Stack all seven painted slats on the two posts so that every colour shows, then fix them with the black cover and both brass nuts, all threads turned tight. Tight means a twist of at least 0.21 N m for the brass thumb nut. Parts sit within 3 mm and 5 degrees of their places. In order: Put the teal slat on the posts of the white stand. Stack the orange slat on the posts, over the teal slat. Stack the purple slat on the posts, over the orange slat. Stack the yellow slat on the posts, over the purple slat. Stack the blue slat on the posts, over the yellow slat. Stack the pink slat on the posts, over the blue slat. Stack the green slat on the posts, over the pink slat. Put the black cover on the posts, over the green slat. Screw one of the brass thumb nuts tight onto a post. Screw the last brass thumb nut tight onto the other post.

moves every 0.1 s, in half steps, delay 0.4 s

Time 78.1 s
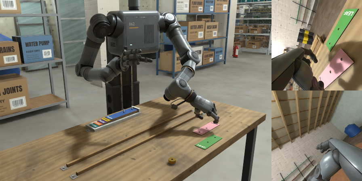C516 R508534505590493456457464417096t517487622i529606623m506607625r482607621e422567612 L586615526541584536426508566035t517489613i527418614m506456575r487460566e579556608

L500520502
L500514500
L500508500
L500504500
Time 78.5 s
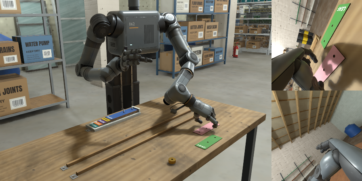C516 R508534505590493456457464417096t517487622i529606623m506607625r482607621e422567612 L586622528542584536426508567035t517489613i527418614m506456575r487460566e577557609

hold
hold
L502506500t502495495i500506495
Lt501489495i499511495
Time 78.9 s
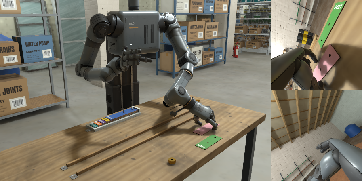C516 R508534505590493456457464417096t517487622i529606623m506607625r482607621e422567612 L586624528542584536426508567035t516489613i527418614m506456575r487460566e575558609

L500508500t501489496i499511496
L500504500t500498498i500502498
Lt502495498i500505497m500500497r500500497
Lt502492498i500508497
L500502500m500500497r500500497
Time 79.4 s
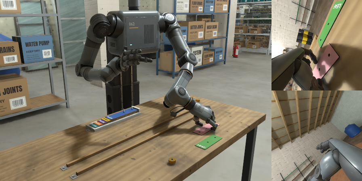C516 R508534505590493456457464417096t517487622i529606623m506607625r482607621e422567612 L586625528541584536426508567026t517483609i527425610m506456575r487460566e575558609

Lt501491498i499509497m500500497r500500497
Lm500500497r500500497
Lt502491498m500500497r500500497
Lt502489498i499511497m500500497r500500497
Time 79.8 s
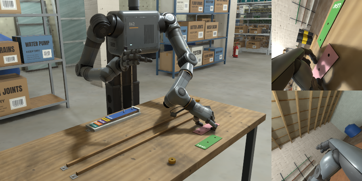C516 R508534505590493456457464417096t517487622i529606623m506607625r482607621e422567612 L586626528542584535426508567026t516483608i527425609m506456572r487460564e575558609

L500498500t502486497i499513496m500500497
L500488500500502500500m500500497r500499498
L500452500500512500500t503485496i499514495m500500497r500499498e539490515
L498418502500524500500m500499498e562484527
L489410507500540500500e569482539
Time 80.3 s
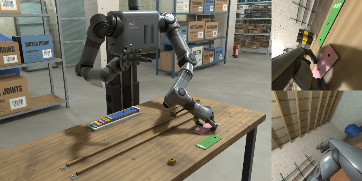C516 R508534505590493456457464417096t517487622i529606623m506607625r482607621e422567612 L586626528542584535426508567026t516483608i527425609m506456568r487460560e575558609

L475420514500550500500m500499499r500499499e567480545
L452440520500554498500e557482544
L434460525500556498500e543486539
L424476526500558500500e535488537
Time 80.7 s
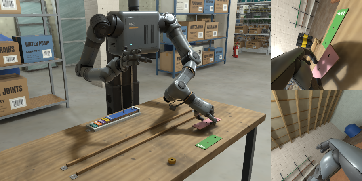C516 R508534505590493456457464417096t517487622i529606623m506607625r482607621e422567612 L585616527545584531433508574026t516483608i527425609m506456564r487459557e583556612

L420488526500556500500e528486530
L420496528500556500500e524486524
L420500528500556500500
L422502528500556500500
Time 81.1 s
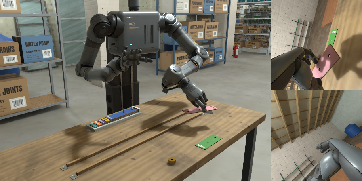C516 R508534505590493456457464417096t517487622i529606623m506607625r482607621e422567612 L576602531554584510468509594026t516483608i527425609m506455563r487458556e595553621

L422502528500556500500
L420500528500558500500
L420500526502558500500e518476499
L422502526502556500500e517474491
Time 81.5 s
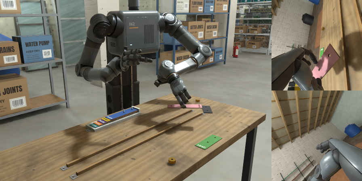C516 R508534505590493456457464417096t517487622i529606623m506607625r482607621e422567612 L558600537553584487511509599026t516483608i527425609m506455563r487458556e601550627

L422502526500556500500e513476487
L422504528500558500500
L422502526502558500500
L422502524502558500500
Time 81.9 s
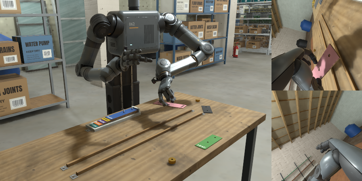C516 R508534505590493456457464417096t517487622i529606623m506607625r482607621e422567612 L540600542543584466552508585026t516483608i527425609m506455563r487458556e605546630

L422502524500558500500
L422502524500558500500e494462441
L420500524502556500500
L422500522502556500500
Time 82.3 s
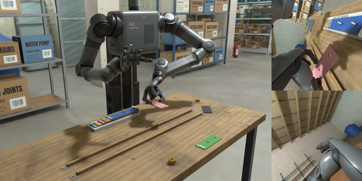C516 R508534505590493456457464417096t517487622i529606623m506607625r482607621e422567612 L522601548525584451583508555026t516483608i527425609m506455563r487458556e607541626

L422502522502558500500
L420502522502558500500
L420502522502558500500
L420504522502558500500
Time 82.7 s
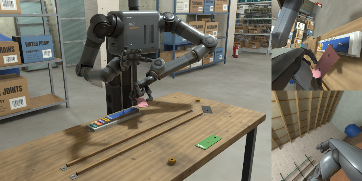C516 R508534505589493456457464417096t517487622i529606623m506607625r482607621e423567612 L504600554502583445599508515026t516483608i527425609m506455563r487458556e605534614

L422508522500556500500
L436512519500546500500
L455518513502536498500
L477522506500528500500
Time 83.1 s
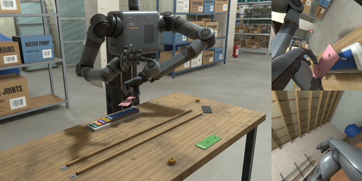C516 R508534505589493456457464417096t517487622i529606623m506607625r482607621e423567612 L486601559478584450596508472026t516483608i527425609m506455563r487458556e596522595

L494522502500520500500
hold
L502504498500502500500t504486496r500499500
hold
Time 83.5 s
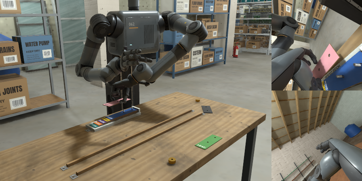C516 R508534505589493456456464417096t517487622i529606623m506607625r482607621e423567612 L472604564462584461580508440026t516483608i527425609m506455563r487458556e579514582

hold
L514504497502500500500
L529508494504498500500
L539510493504498500500
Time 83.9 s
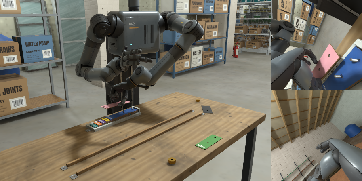C516 R508534505590493456457464417096t517487622i529606623m506607625r482607621e423567612 L471607564459584464574508433026t516483608i527425609m506455563r486458556e575513580

L539510493504498500500
L529512494
L516512497
L506510498500500498500
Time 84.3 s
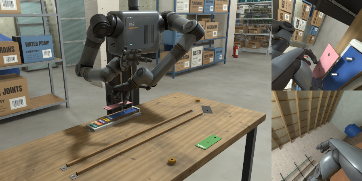C516 R508534505590493456457464417096t517487622i529606623m506607625r482607621e422567612 L474608563459584465574509433026t517483608i527425609m506455563r486457556e576513581

L502508498
hold
hold
hold
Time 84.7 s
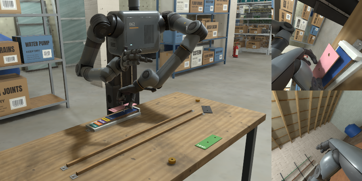C516 R508534505590493456457464417096t517487622i529606623m506607625r482607621e422567612 L481610562459585466575510434026t517483608i527425609m506455563r486457556e580514583

L498498500500502500500
L498498500500504500500
L500500500500504500500
L500504500
L500508500
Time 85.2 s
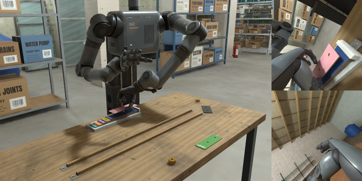C516 R508534505590493456457464417096t517487622i529606623m506607625r482607621e422567612 L481611562460585466575510434026t517483608i527425609m506455563r486457556e580514582

L500512500
L502524500
L502532500
L500524500
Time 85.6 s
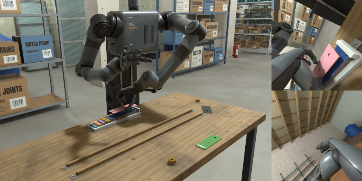C516 R508534505590493456457464417096t517487622i529606623m506607625r482607621e422567612 L481611562459585467573510433026t517483608i527425609m506455563r486457556e579514582

L500512500
L502508500500500500500
hold
hold
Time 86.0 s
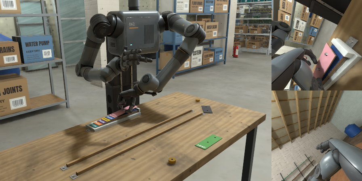C516 R508534505590493456457464417096t517487622i529606623m506607625r482607621e422567612 L481616562459585467573510433026t518483608i527424609m506455563r486457556e578518582

L500502498500498500500
L500498498500496500500
L500496498
hold
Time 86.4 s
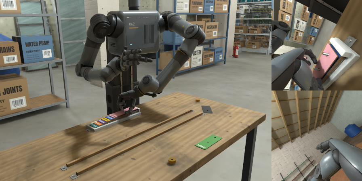C516 R508534505590493456457464417096t517487622i529606623m506607625r482607621e422567612 L481617562458585468573511433026t517483608i527424609m506455563r486457556e578519583

L500502500
L500506500
L500506500
L500506500
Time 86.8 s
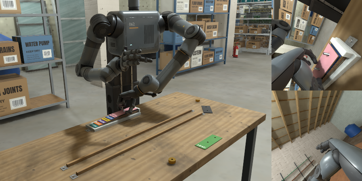C516 R508534505590493456457464417096t517487622i529606623m506607625r482607621e422567612 L481617562459585467574511434026t517483608i527424609m506455563r486457556e578519583

hold
hold
hold
Lt501493499i499508498
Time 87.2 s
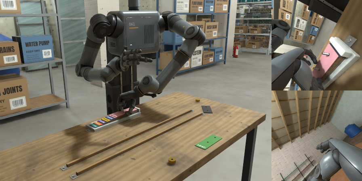C516 R508534505590493456457464417096t517487622i529606623m506607625r482607621e422567612 L481618562459585467574511434026t517483608i527424609m506455563r486457556e578520583

Lt500499500i500501500
L500500500t500501500i500499500
Lt500502500i500498500
Lt500503500i500497500
Lt500504502i500496502
Lt500505505i500495505m500501505r500502504
Lm500500506r500501505
Lm500500506r500501505
Lm500500506r500501505
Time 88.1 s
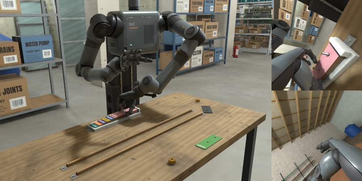C516 R508534505590493456457464417096t517487622i529606623m506607625r482607621e422567612 L481618562459585467574511434030t517485608i527422609m506455563r486457556e578520583

L500498500m500501505r500501505
L502494500m500501504r500501504
L502486500
L500476500
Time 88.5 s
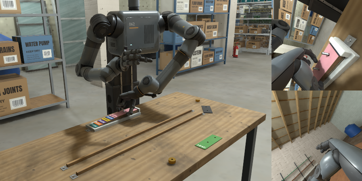C516 R508534505590493456457464417096t517487622i529606623m506607625r482607621e422567612 L481618562459585467574511434036t517490613i527418614m506455570r487458562e578520583

L500454500
L500430500
L500414500
L500410502
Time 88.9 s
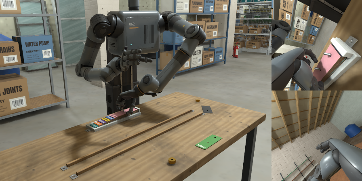C516 R508534505590493456457464417096t517487622i529606623m506607625r482607621e422567612 L481616562459585467574511434036t517490613i527418614m506456574r487460566e578519583

L498420502
L500440502
L500462500
L500486500
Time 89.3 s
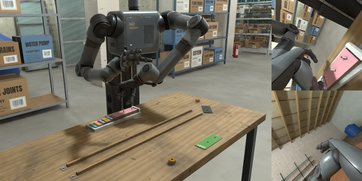C516 R508534505590493456457464417096t517487622i529606623m506607625r482607621e422567612 L481600561459585467575510434036t517490613i527418614m506456574r487460566e581507582

hold
hold
Rm500499500 L500500500
Rm500485500r501492501
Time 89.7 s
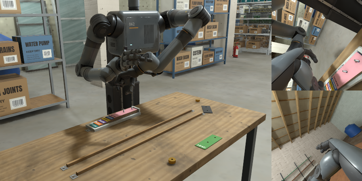C516 R508534505590493456457464417096t517487622i529606623m506607625r482607621e422567612 L481588561459585467575510434036t517490613i527418614m506456574r487460566e583496583

Rm500453486r503463497
Ri500499500m500445466r505438472
Rm500458454r504447451
Rm500482465r501473456
Rr500494476
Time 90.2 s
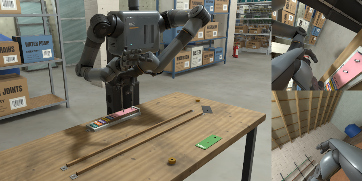C516 R508534505590493456457464417096t517487622i529606623m506597625r483601622e422567612 L481588562459585467575511434036t517490613i527418614m506456574r487460566e583495583

hold
Rr500500494
L510500507
L529498516
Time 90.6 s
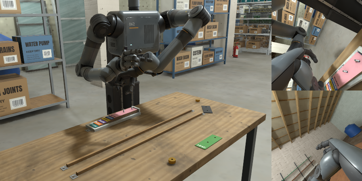C516 R508534505590493456457464417071t517487622i529605624m506544578r487540575e422567612 L481588561459585467575511434036t517490613i527418614m506456574r487460566e583495583

L556496528500498500500
L579494538500492500500
L593494545500486500500
L597494547500480500500
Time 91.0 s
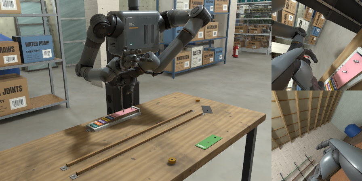C516 R508534505590493456457464417071t517487622i529605624m506544575r487540567e422567612 L482588563459585467575511434036t517490613i527418614m506456574r487460566e583495583

L595492543500478500500
L597490538500476498500
L596490533500476498500
L598488530500476500500
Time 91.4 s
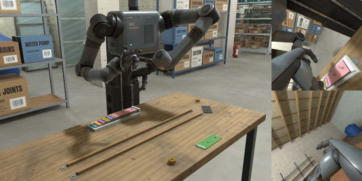C516 R508534505590493456457464417071t517487622i529605624m506544575r487540567e422567612 L500587571461585464580511440036t517490613i527418614m506456574r487460566e598493594

L600488528502476500500e537478623
L600488526502478498500e524482626
L602488524500478498500e512490633
L603488522500476500500e498496634
